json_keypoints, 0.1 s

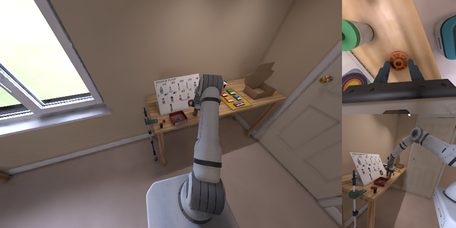R 659 -253 27, 0 0 -100, -95 31 0, 43. Camera 2 131 749, 68 -16 -71, -23 -97 0
{"arm": {"points": [659.0, -252.2, 147.3, 689.1, -262.3, 27.5, 629.5, -242.9, 27.2]}}

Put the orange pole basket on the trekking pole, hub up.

{"arm": {"points": [659.0, -252.1, 138.5, 689.4, -262.4, 18.7, 629.8, -243.0, 18.3]}}
